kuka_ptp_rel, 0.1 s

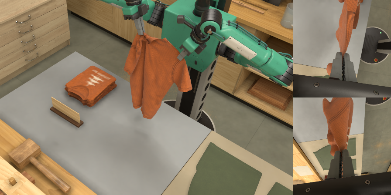R joints 124 28 -77 85 -51 99 -20, 504 -53 546, -1 35 -94, -100 -2 0, 3. L joints 124 42 -82 92 131 -97 -26, 508 148 522, 1 -40 -92, -100 -1 -1, 3. Torso joints 593. Base. Camera 1434 567 1304, -60 -36 -72, -58 81 8

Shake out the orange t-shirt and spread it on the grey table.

R: PTP_REL {A1 0.25, A2 -0.15, A3 -0.20, A4 0.06, A5 -0.31, A6 0.02, A7 0.41}
R: GRIP(0.0)
L: PTP_REL {A1 0.10, A2 -0.17, A3 -0.03, A4 -0.33, A5 -0.07, A6 -0.45, A7 -0.05}
L: GRIP(5.3)
